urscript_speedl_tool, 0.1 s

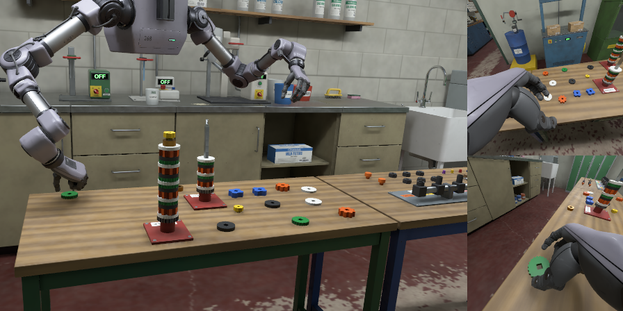R -499 460 1323, -24 89 38, 89 4 46, 39, tips 15 9 125, 24 83 126, 5 43 74, -11 40 66, -27 38 59. L 228 171 1721, -40 89 -21, -55 -5 83, 45, tips 15 -17 124, 23 -77 125, 5 -77 125, -11 -40 66, -27 -38 59. Base. Camera 493, 1 24 97, 100 -6 0

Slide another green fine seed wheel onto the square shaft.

speedl(in_tool([0.002, -0.003, 0.008, 0.00, 0.00, 0.00]), a=5) # right
rq_move(150) # right
set_thumb([0.000, 0.000, 0.000]) # right
set_index([0.000, 0.000, 0.000]) # right
set_middle([0.000, 0.000, 0.000]) # right
set_ring([0.000, 0.000, 0.000]) # right
set_little([0.000, 0.000, 0.000]) # right
speedl(in_tool([0.000, 0.000, 0.000, 0.00, 0.00, 0.00]), a=5) # left
rq_move(136) # left
set_thumb([0.000, 0.000, 0.000]) # left
set_index([0.000, 0.000, 0.000]) # left
set_middle([0.000, 0.000, 0.000]) # left
set_ring([0.000, 0.000, 0.000]) # left
set_little([0.000, 0.000, 0.000]) # left
set_base([0.000, 0.000, 0.00])
